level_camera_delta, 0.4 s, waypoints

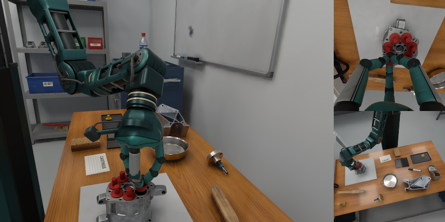R -48 287 393, 0 100 0, 12 0 99, 5, tips 0 -9 152, 10 6 152, -11 6 152. Base. Camera 427, 1 31 95, 100 -3 0

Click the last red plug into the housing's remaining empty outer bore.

R500510501500499500519t500524484i469485475m532483474 B500500500
